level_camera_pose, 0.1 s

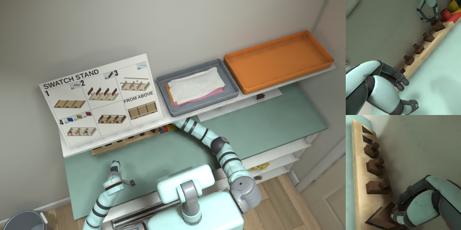R -175 1373 799, -11 99 6, -87 -12 48, 10, tips 13 26 104, 18 48 106, 4 50 105. L -320 1345 521, -6 98 20, 25 21 -95, 29, tips 13 -19 104, 18 -60 105, 3 -60 105. Base. Camera 1449, -3 85 53, 100 4 0
R456843450489599506413488548010t500500500i500500500m500500500 L420836380494598520525521405029t500500500i500500500m500500500 B500500500

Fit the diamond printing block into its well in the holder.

R456844450490599504413489548000t502517494i499488496m500494497 Lt500499500
